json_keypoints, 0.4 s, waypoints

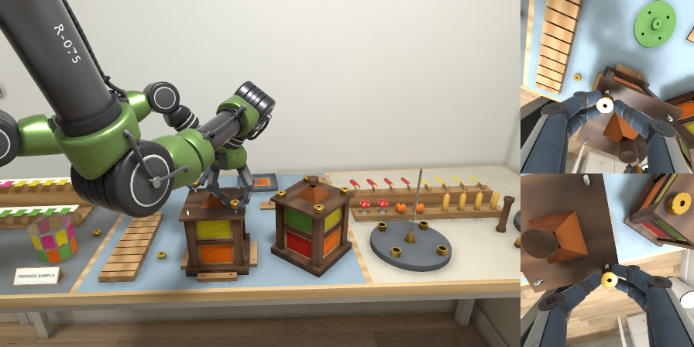R 492 -90 208, 3 -6 -100, 55 -83 7, 14, tips 0 -15 143, 12 15 146, -12 17 146. L 511 67 208, -5 3 -100, 84 -54 -6, 14, tips 0 15 144, 12 -16 146, -12 -16 145. Base. Camera -34 -633 624, 69 60 -42, 64 -77 -4
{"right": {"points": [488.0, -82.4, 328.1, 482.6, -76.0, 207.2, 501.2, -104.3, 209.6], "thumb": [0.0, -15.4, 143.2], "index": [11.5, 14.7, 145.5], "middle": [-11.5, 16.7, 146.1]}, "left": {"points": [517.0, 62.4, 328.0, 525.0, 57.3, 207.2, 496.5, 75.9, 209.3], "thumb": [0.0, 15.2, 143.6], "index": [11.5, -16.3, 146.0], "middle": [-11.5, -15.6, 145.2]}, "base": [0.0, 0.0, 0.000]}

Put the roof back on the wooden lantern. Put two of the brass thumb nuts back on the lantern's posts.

{"right": {"points": [494.5, -76.9, 323.0, 493.2, -76.8, 202.6, 504.3, -93.8, 204.2], "thumb": [0.0, 6.3, 133.3], "index": [11.5, -4.0, 137.6], "middle": [-11.5, -5.3, 136.1]}, "left": {"points": [520.2, 69.7, 323.6, 523.3, 67.5, 203.3, 506.7, 78.5, 204.3], "thumb": [0.0, -6.2, 133.2], "index": [11.5, 3.1, 138.1], "middle": [-11.5, 2.5, 137.1]}, "base": [0.2, -0.2, 0.000]}
